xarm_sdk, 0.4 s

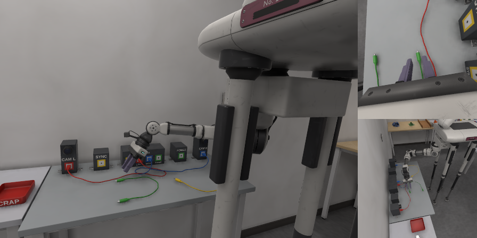R 646 317 64, -8 57 -82, 99 12 -1, 26. Base. Camera -228 430 468, 91 -38 -18, -38 -92 6
arm.set_servo_cartesian([645.8, 316.6, 63.5, -179.5, -35.3, 96.8])
arm.set_gripper_position(198)
base.move(0.0, 0.0, 0.0)

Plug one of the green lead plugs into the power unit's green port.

arm.set_servo_cartesian([646.0, 321.1, 54.1, -179.6, -35.2, 97.3])
base.move(0.2, 0.1, 0.0)
